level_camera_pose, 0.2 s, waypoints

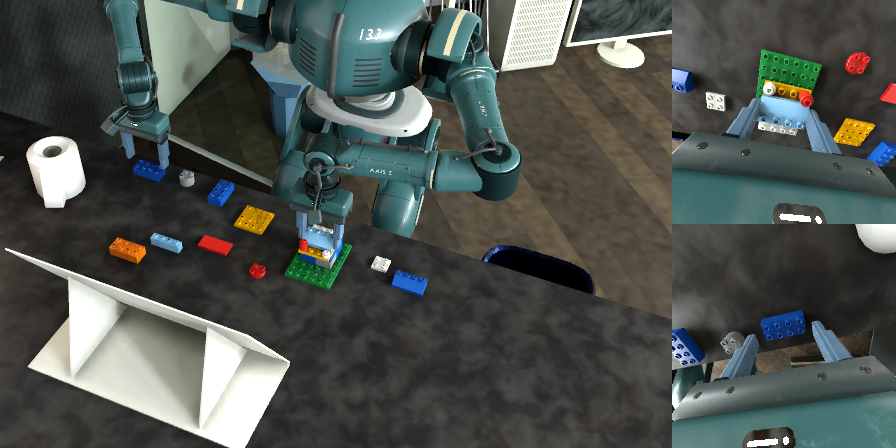R -367 1120 1329, 0 100 0, -93 0 38, 76. L 16 1096 1075, 0 100 0, -93 0 37, 62. Base. Camera 1169, 3 70 71, 100 -4 0
R408780582500600500407500538076 L504774519500600500407500537062 B500500500

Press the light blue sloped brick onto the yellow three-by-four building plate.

L504777519500600499407500537052
